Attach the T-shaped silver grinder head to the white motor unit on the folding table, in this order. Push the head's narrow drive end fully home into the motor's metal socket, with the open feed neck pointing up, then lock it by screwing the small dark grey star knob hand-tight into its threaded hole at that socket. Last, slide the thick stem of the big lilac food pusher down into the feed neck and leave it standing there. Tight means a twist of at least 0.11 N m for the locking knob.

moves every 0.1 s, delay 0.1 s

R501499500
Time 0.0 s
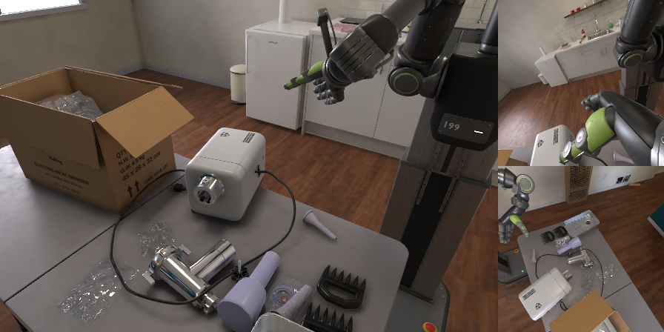C534 R535563430433554551571525566084t516498613i525600610m507602614r489602610l471598591e602508433

R500500499500499500500
R494504496501495498500
R485510491501489495500
R474518485502481492500e477504501
R465527477502473489500e468506502
R458536470503467486500e461510502
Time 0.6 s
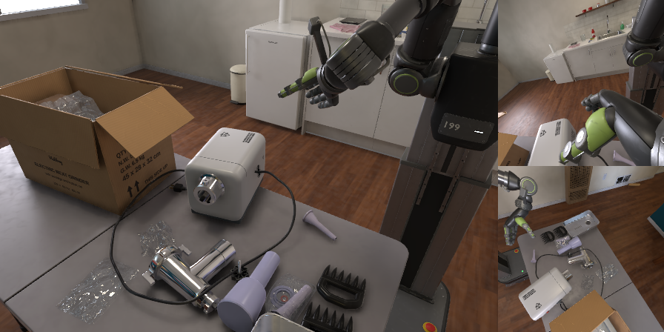C534 R529567426430558542562520576084t516498613i525600610m507602614r489602610l471598591e597509432

R454544463502462483500e456515502
R452551456501457482500e452520505
R453554452500455483500e450525509
R456555451499454485500e451530513
R460552455498455487500e454534517
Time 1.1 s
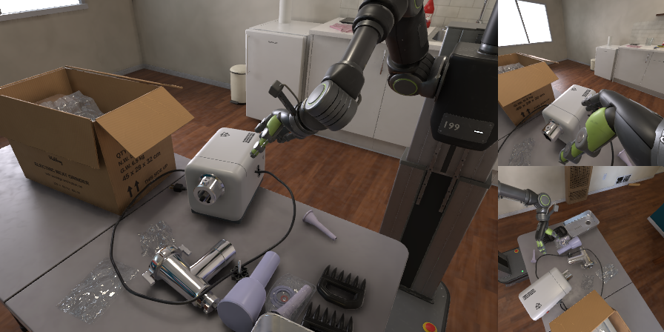C534 R506590406436577499506506600084t516498613i525600610m507602614r489602610l471598591e574518434

R463548461498457490500e458536520
R466542470498461494500e464536523
R468535480499466497500e470535524
R471527489500471500500e476532524
R474521497500476502500e481527523
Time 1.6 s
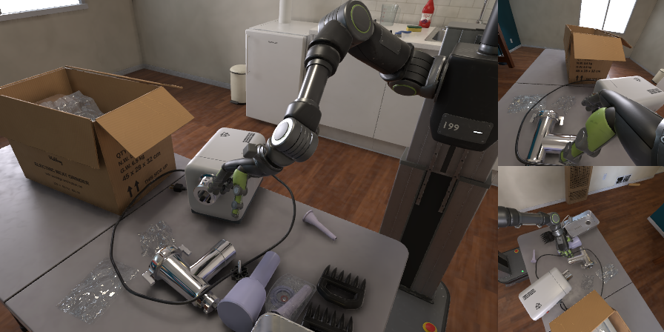C534 R488614387464586463443511581084t516498613i525600610m506602614r489602610l471598591e555536442

R479516502501482503500e487522519
R485511504501488503500e492516514
R492505503500493502500e495510509
R497500501500497501500
hold
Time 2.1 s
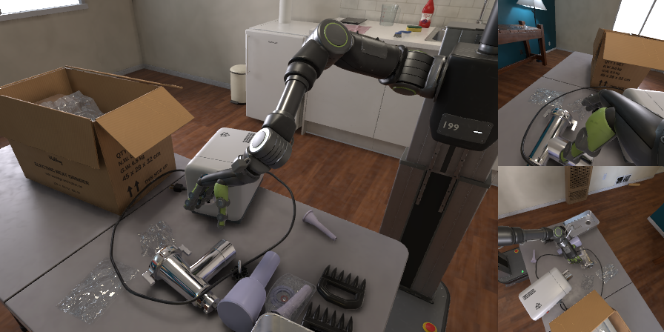C534 R479622387473585456422508563084t516498613i525600610m506602614r489602610l471598591e549546450

R501499500
hold
hold
hold
hold
R503498500
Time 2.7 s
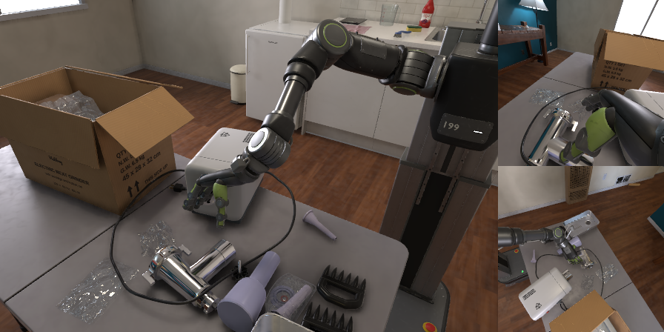C534 R478622387473585455422508562084t516498613i525600610m506602614r489602610l471598591e549546450

hold
hold
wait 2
R501503500e500505501
R501511500e500513501
R501521501e500521501
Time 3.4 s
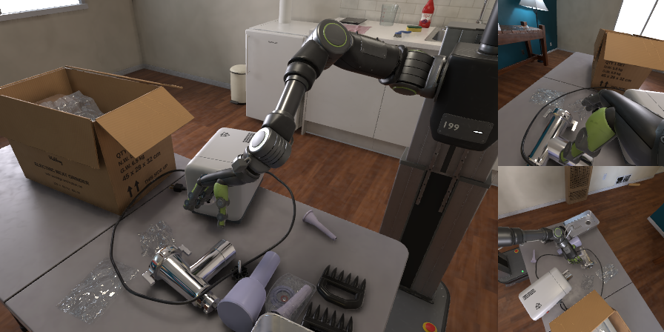C534 R478623387473585455422507562084t516498613i525600610m506602614r489602610l471598591e549546450

R501526500e500524500
R501527500e499525499
R502521499e500521500
R502519500e500520500
R502516500e501519502
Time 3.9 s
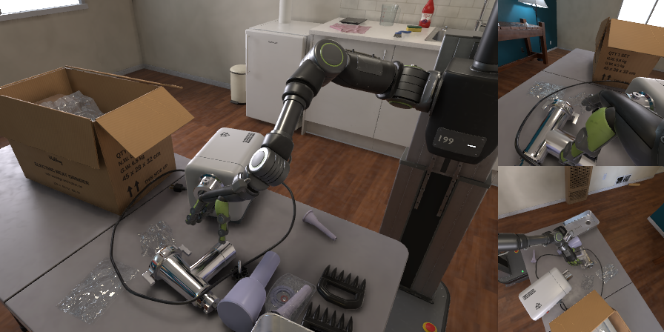C534 R478635387473585455422508562084t516498613i525600610m506602614r489602610l471598591e548557450

R501510501e501515503
R501502500
hold
R501498500
hold
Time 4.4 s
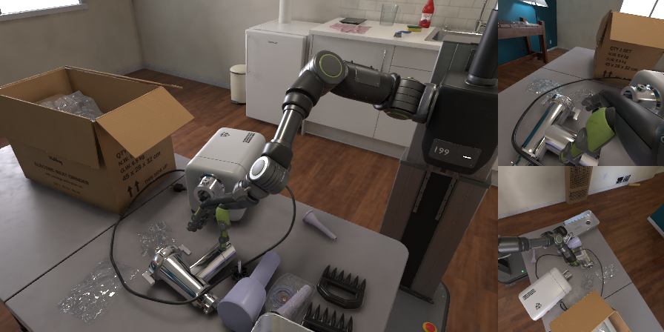C534 R478639387473585455422508562084t516498613i525600610m506602614r489602610l471598591e549563451

hold
R502504500t500504500i500497501m500496500r500497501l501498501
R504509499t500510500i500492502m500490500r500491501l501494503
R505515497t500505501i500498501m500499500r500495501l501496502
R506519497t501520500i500492502m500496501r500496500l500497502
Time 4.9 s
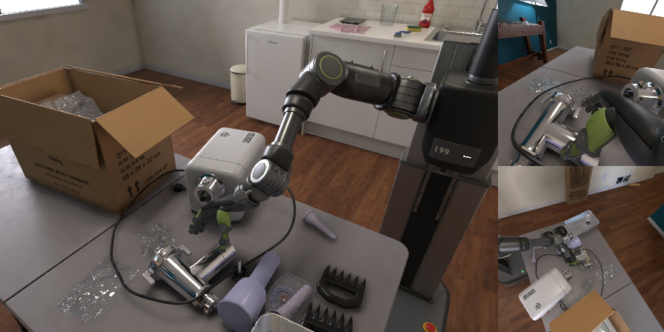C534 R479642387473585455422507562076t516504614i525595611m506596614r489596611l471594593e549564450

R505521497t500502500i500500501m500496500r500497500l499500500
R505521497500501500500t500499499i500498501m500496500r500497500l500498501
R502520495t500495499i500498500m500497499l500498501
R499520495t500512499i500493501m500499500
R497519494t502530495i499486502m500495500
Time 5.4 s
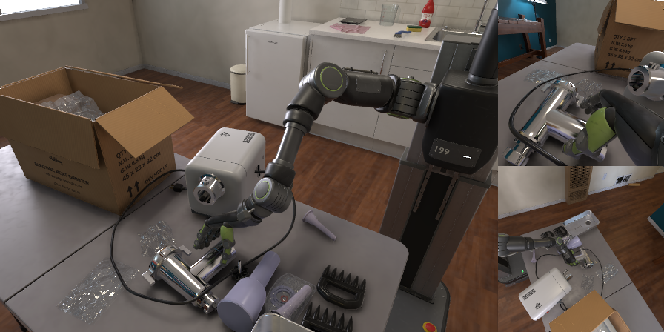C534 R480653385473585456422508562067t516509614i525591612m506592614r489592611l471590594e548568445

R496517494t500498500i500501500m500499500
R495512493
R493511493t499484501i500506499m500502500
R494508491499500500500
R498505492t500498500l500498501
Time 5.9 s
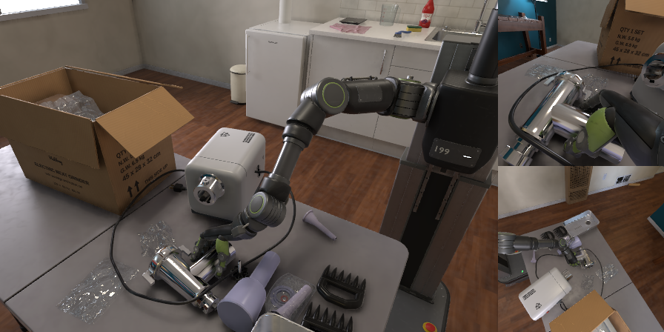C534 R478659382473586456422507562064t516510614i525589613m506591614r489592611l472592594e549575438

R500501495
hold
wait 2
Rt500504500i500495501m500495500r500495500
R501499499
Ri500495501r500495500
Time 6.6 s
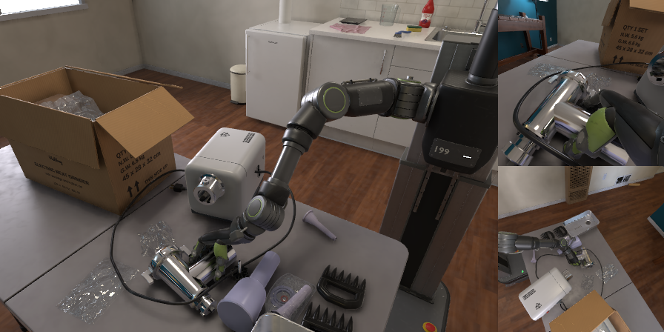C534 R477661380473585455422508562067t516508614i525591612m506592614r489592611l471590595e549577436

Rt500503500i500495501m500495500r500495500
Rt500503500i500495501m500495500r500495500
Rt500503500i500495501m500495500r500495500
Rt500504500i501500500m500495500r500495500
Rt500499500i500501500m500495500r500495500
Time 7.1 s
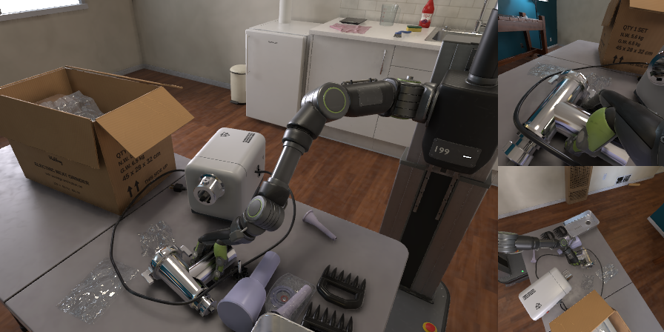C534 R477661380473585455422508562055t516513614i525584614m506583614r489583611l471590595e549577436

Rm500495500r500495500
Rt500501500m500499500r500497500
Rt501519497i500492500m500495499
Rt503537490i499483500m500491498l500498501
Rt505546482i499477498m500487497l500497501
R501499501m500486497r500493499
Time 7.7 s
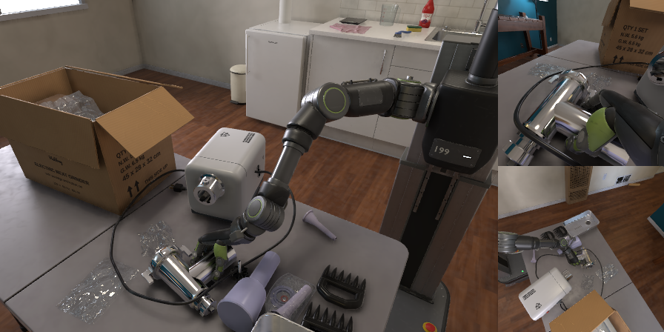C534 R477661380473585455422508562049t516516613i525583614m506579614r489577611l471590595e550577436

Rt506546481i499474497m500483496
Rl500501500
Rr500493499
hold
Rl500498501
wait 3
R500498502
hold
hold
R500497502501500501500
R499496502502500503500
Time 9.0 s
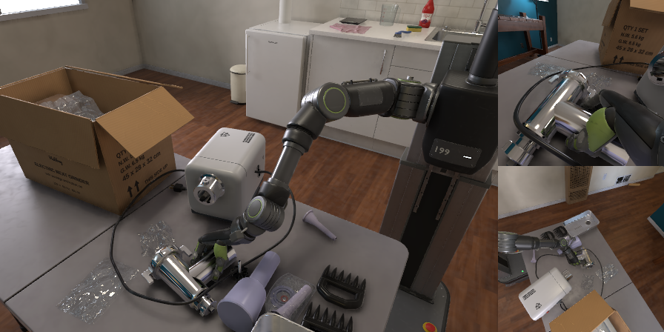C534 R477661380473585455422508562048t516516613i525582614m507578614r489576611l472589595e549577436

R498493503504501506500
R497489503505501508500
R496487503507500509500m500485496l500498501
R497486503507500510500
R495484505508499512500
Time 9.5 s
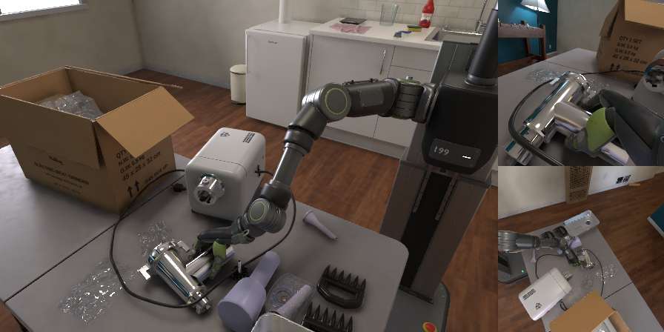C534 R475659382466586462422497562048t517516613i525582614m506578615r488575611l472589595e550576434

R494481507508498514500
R491482509509497515500
R490484511510497515500
R488484511510496516500
R488484512510496517500
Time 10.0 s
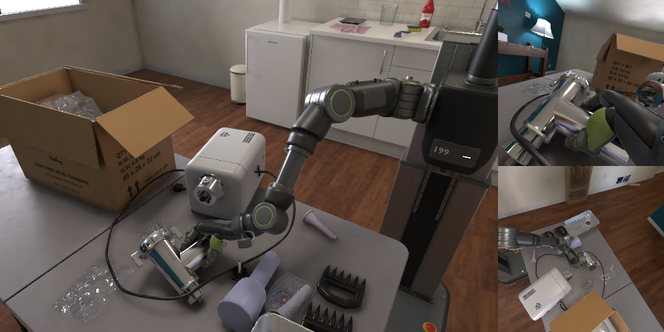C534 R470653386450583474422471556048t517516613i525582614m506578615r488575611l472588595e552575431

R490485511510496518500
R491486510510496518500
R491487509509496517500
R491487509508496517500t504547480l499498501
R492488510508497517500
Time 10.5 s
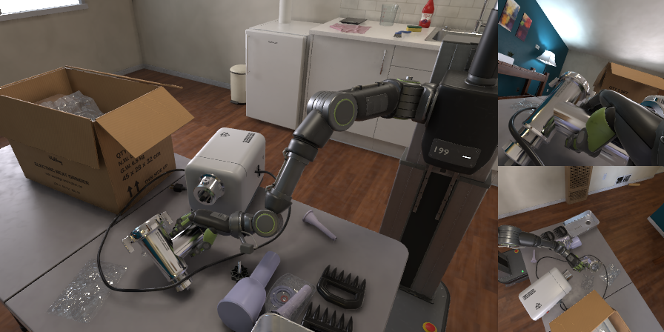C534 R463647391431570483431442542048t517516613i525581614m506577615r488574611l472588595e553578429

R493488509508497516500
R496491506506497512500
R498492504503498508500i498478497
hold
hold
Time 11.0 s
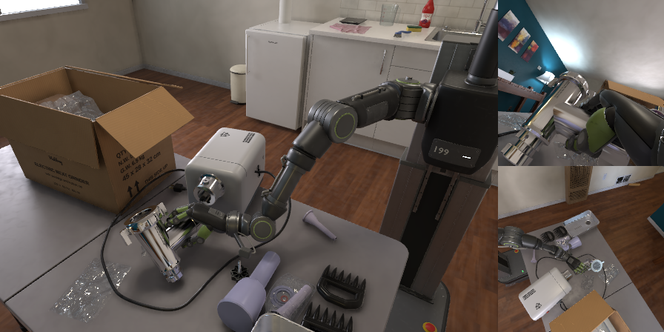C534 R458644394418556487443424530048t515514613i525580614m506577615r488574611l472588595e554584427

hold
hold
R502496501499500502500
R502495501500499502500
R503492501504498501500
R504487500509497499500
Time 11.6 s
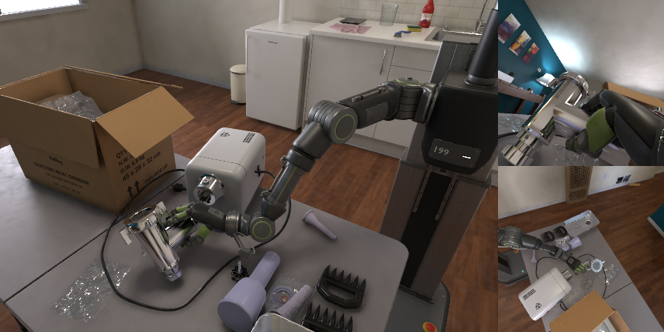C534 R458643394418555487444422528048t515514613i524580614m506576615r488574611l471588595e554584427

R505482500515495498500
R506478499519493497500
R506477498522492496500
R506477498523492496500t507549481m500488497l499499500
R506478499523492497500
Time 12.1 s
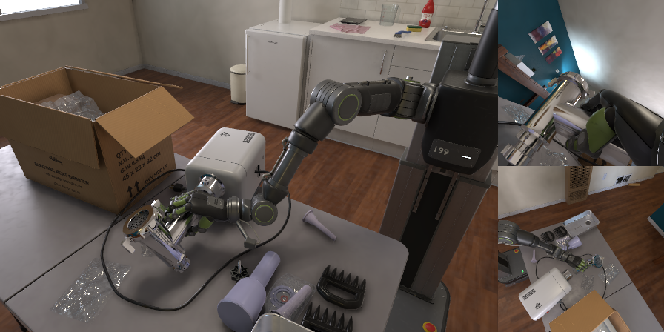C534 R460636394422563497437422497048t515514613i524579614m506576615r488574611l471588595e554572428

R506481499522492497500
R506483498523492496500l499498501
R506485498524492496500
R506486498524492496500
R506487498524492496500
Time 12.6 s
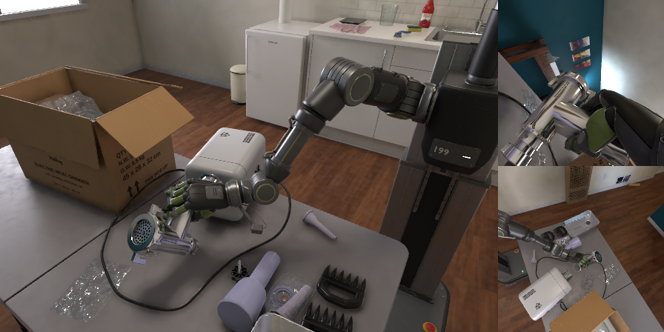C534 R462629394426566514435437457048t516514613i524580614m506576615r488574611l471587596e558559428

R506488498523492496500l499500500
R507488498522492496500
R507487498523492496500
R506487498523492496500
R506487498522492496500
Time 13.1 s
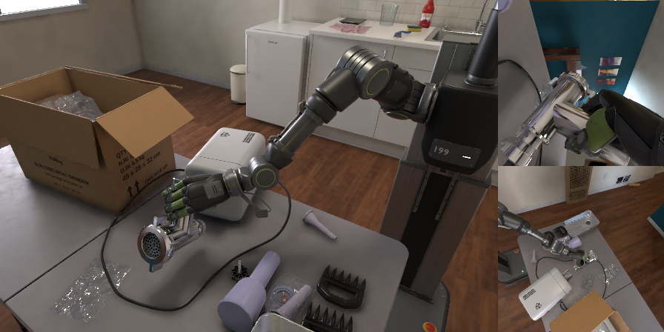C534 R464625393429562532440469426048t516514613i524580614m506576615r488574611l471587596e565553423

R506488498521492496500
R507488499520493497500
R507490501517494497500
R506492504511496498500
R505494506506498499500t504548480i499476497m500486496r500496500l501500500
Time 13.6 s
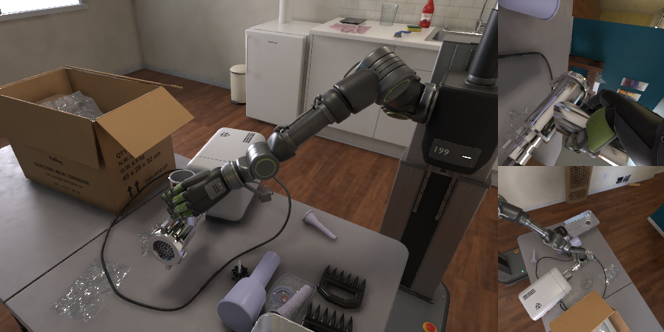C534 R466621393428554543449501414048t517515613i524581614m506577615r489574611l471587596e573553416

R504495506
hold
Rt503547481r500495499l500501500
hold
hold
hold
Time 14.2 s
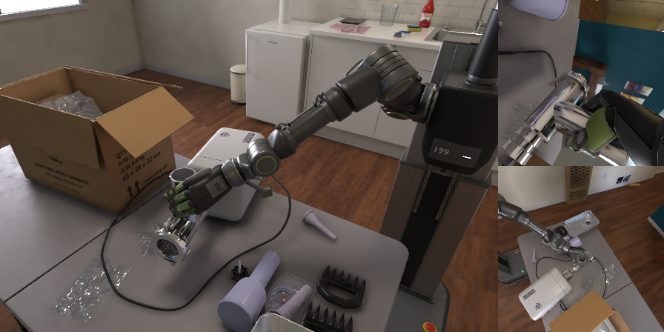C534 R466621395428553545450505413048t517516613i525581614m506577615r489574611l472589595e574552416

hold
hold
R504495500
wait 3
R502495500500500500500
R501494501501499499500
R501493502502499499500
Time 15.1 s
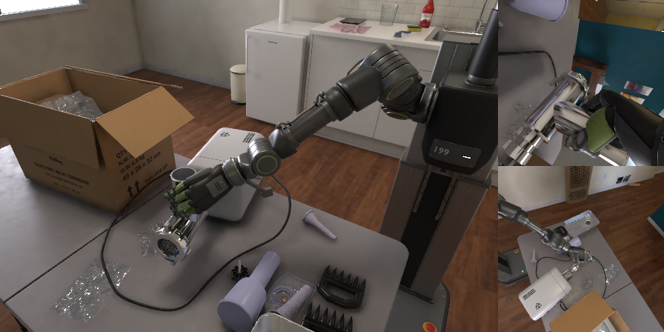C534 R466621395428553545450505413048t517516613i525581614m506577615r489574611l472589595e575552415

R501493503502499500500
R502494503
R503495503
R504496503
hold
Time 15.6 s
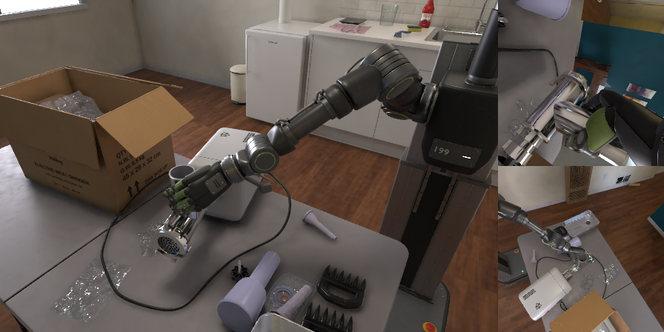C534 R466620396428552546451509413048t517516613i525581614m506577615r489574611l472589595e575551416

R503496502t502547481l498501500
hold
hold
Rl499501500
hold
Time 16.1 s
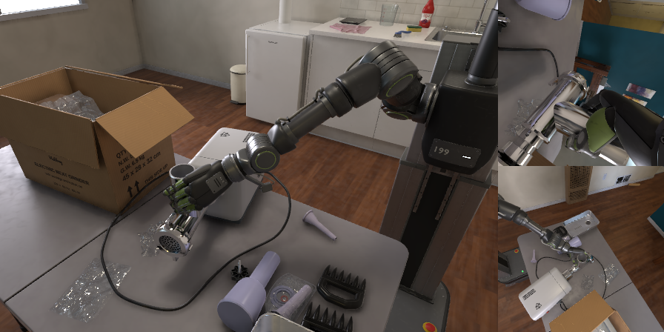C534 R466620397428552546451509413048t516516613i525581614m506578615r488575611l471591594e574550417

hold
R503497501
R503497502498500501500
R503497504
R503496504
R504496505499500500500l501500500
R504496504
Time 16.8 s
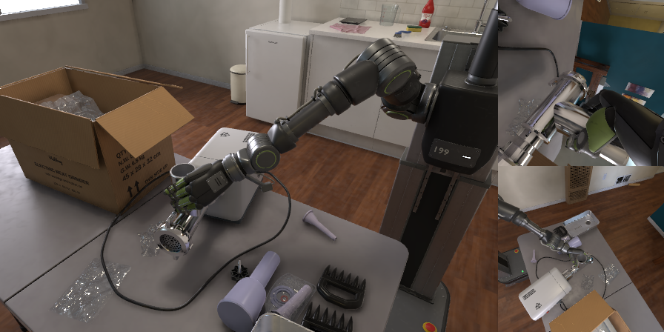C534 R466620398427552545451507413048t516516613i525581614m506578615r488575611l471591594e574549418

R504496504
Ri498476497l499500500
hold
hold
R503496502
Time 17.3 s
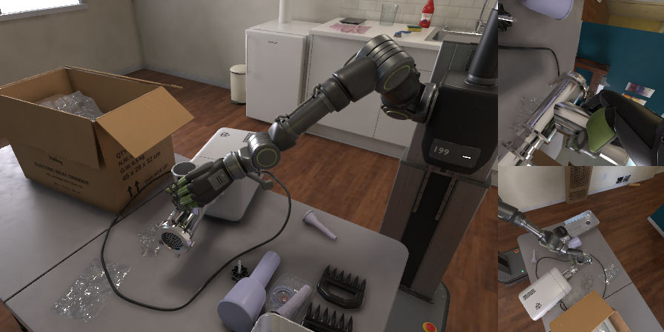C534 R467620400428552545451507413048t516516613i525581614m506578615r488575611l472592594e573548420

R504496505
R505496508
R506496509
R505496509
R505496509
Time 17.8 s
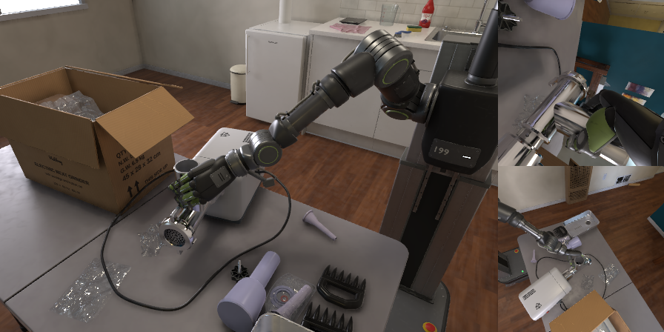C534 R468620403428552545451507413048t516516613i525581614m506578615r488575611l471592594e573546422

R505496508t505546481
R505496507
R504496505
R504496504
hold
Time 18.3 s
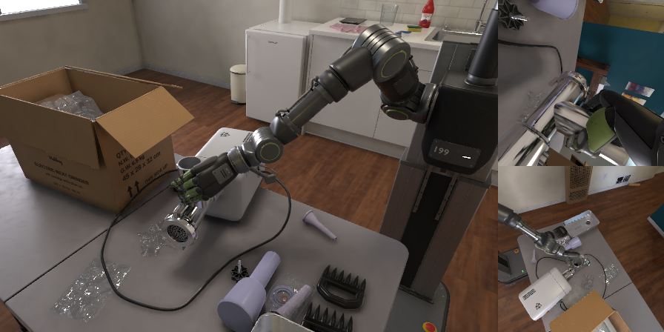C534 R469620405428552545452507413048t516516613i525582614m506578615r488575611l471592594e572543425

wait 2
R503497501
R502497499
R502497498
R501497497
hold
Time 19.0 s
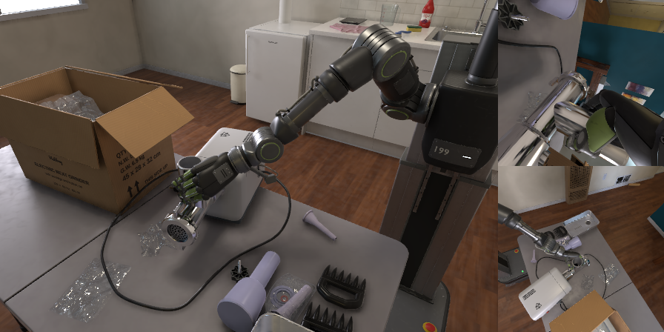C534 R469620406428552545451507413048t516516613i525582614m506578615r488575611l471592594e572544425

hold
R501498498500500500500t502536489i499482499m500489497r501496500l500499500
Rt500513498i500494500m500496499r500499500
Rt500499500i500501500m500501500r500501500l500501500
Ri500502500m500502500r500502500l499503499
Rt499500500i500503500m500503500r500503500
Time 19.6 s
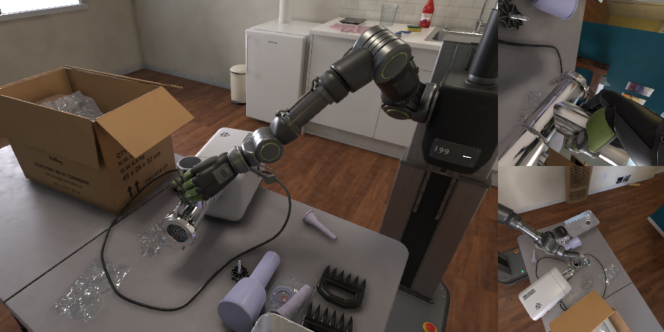C534 R469620405428552545451507413050t517513613i525582614m506578615r489575611l472590595e572544424

R502500499t499500500i500503500m500503500r500503500l500503498
Rt500497499i500506499m500507500r500507500l500504498
Rt500494499i500511498m500511500r500513500l500505497
Rt500494500m500510500
Rt500497501i500505499r500509500
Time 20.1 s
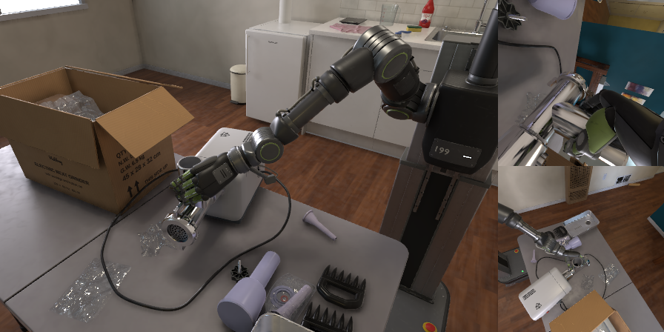C534 R469619405427552545451507413063t516509613i525589613m506586615r489583612l471595592e572544424

Rt500501501i500499500
Ri500499500l500501500
Ri500498501l500499500
Rl500499501
Rt500501500l500498501
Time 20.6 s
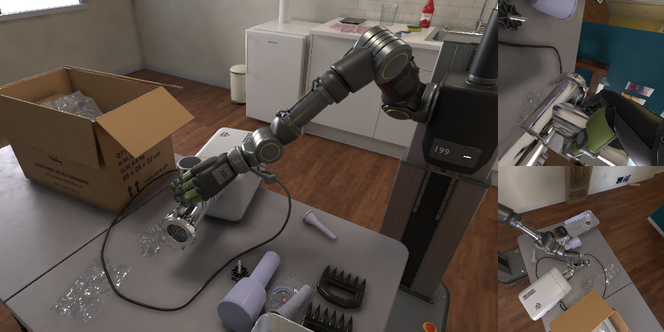C534 R469620405428552545451507413069t516507614i525593612m506592615r489593611l471596592e572544424

Rm501501499l500498501
Rl500497502
R501499500l500496502
R501500500
hold
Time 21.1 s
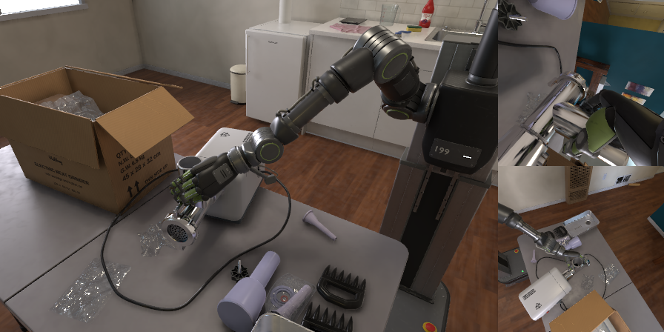C534 R469620405428552545451507413067t516508614i525590613m507592614r489593611l471592594e572544424

hold
R502499500
R504498500e500497503
R508495499m501501501
R513492497
R517488494
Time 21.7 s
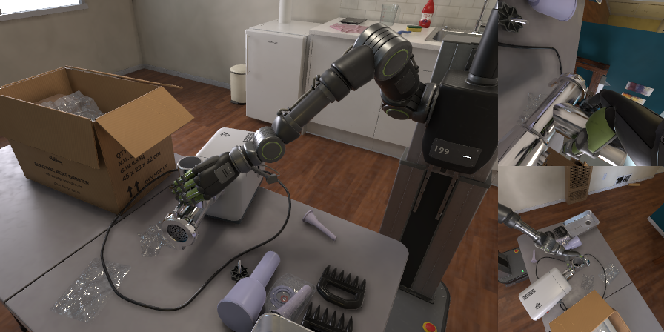C534 R470619405428553545451507413067t516508614i525590613m507592614r489593611l471591594e573543425

R521485491m499499500
R526483488
R530483486498501499500
R529489487495503495500
R524498489491505491500
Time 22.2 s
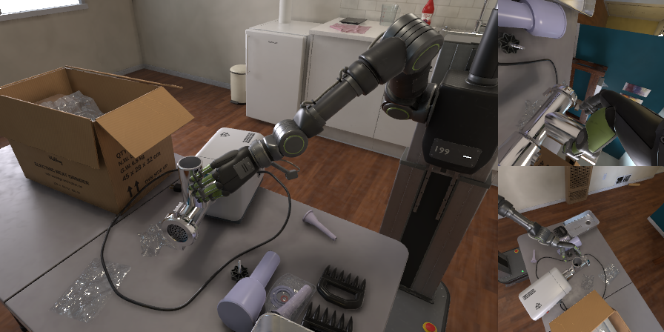C534 R482612399428554544451506413067t516508614i525590613m506592615r489593611l471591594e585538421

R518510491485507486500
R514519492481508483500
R511523494480509482500
R511522494480509482500
R511522494480509482500
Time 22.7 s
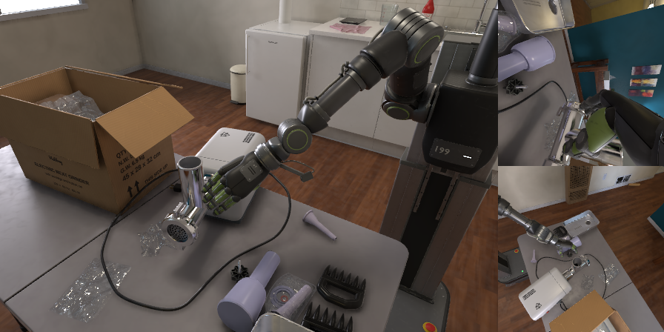C534 R491620395451581534440497420067t516508614i525590613m506592615r489593611l471591594e585536423

R511523493480509481500
R509523492480508482500
R508523491480508482500
R506523490480509482500
R505525489480509482500
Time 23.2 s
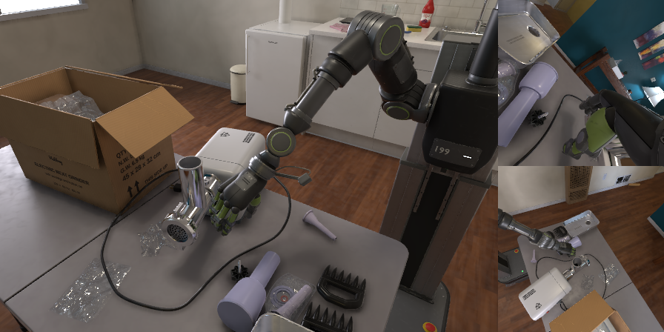C534 R496633390484599507427493432067t516508614i525590613m506592615r489593611l471591594e571537435

R504525489480509482500
R504524490480509483500
R504523490481508483500
R504522491482508484500
R503516493487506489500
